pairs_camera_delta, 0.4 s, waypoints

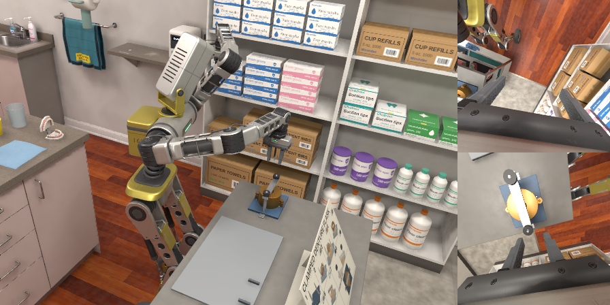R 197 31 1632, -7 85 52, -90 -28 34, 40. L -43 -404 1912, -7 85 52, 22 -49 84, 110. Base. Camera 1052, 7 -85 -52

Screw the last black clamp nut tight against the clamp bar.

R: position x=-18 y=-27 z=-15 rotation rx=+0.0 ry=+0.1 rz=+0.3 | base forward=+0 left=+0 turn_left=+0.0
